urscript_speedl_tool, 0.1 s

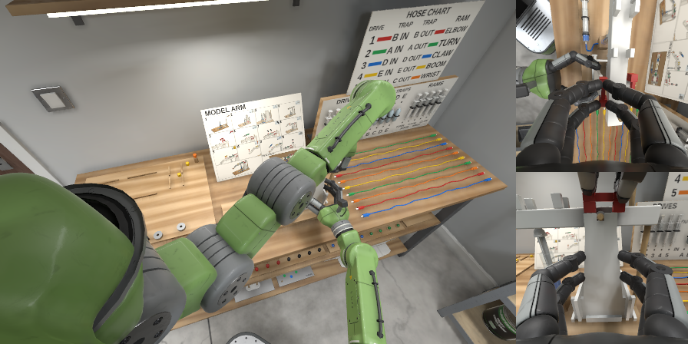R 203 628 482, -28 0 96, 96 0 28, 44, tips 19 -30 146, 18 30 146, -18 35 146, -18 -35 146. L 209 528 488, -18 98 9, -27 -14 95, 0, tips 19 8 143, 18 -7 143, -18 -9 146, -18 13 146. Base. Head 29 49. Camera 774, 0 75 66, 100 0 0

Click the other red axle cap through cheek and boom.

speedl(in_tool([0.000, 0.000, 0.000, 0.00, 0.00, 0.00]), a=5) # right
rq_move(196) # right
set_thumb([0.000, 0.000, 0.000]) # right
set_index([0.000, 0.000, 0.000]) # right
set_middle([0.000, 0.000, 0.000]) # right
set_ring([0.000, 0.000, 0.000]) # right
speedl(in_tool([0.000, 0.000, 0.000, 0.00, 0.00, 0.00]), a=5) # left
rq_move(255) # left
set_thumb([0.000, 0.089, 0.074]) # left
set_index([0.000, -0.111, 0.116]) # left
set_middle([0.000, -0.110, 0.095]) # left
set_ring([0.000, 0.120, 0.105]) # left
set_base([0.000, 0.000, 0.00])
set_head([0.00, 0.00])
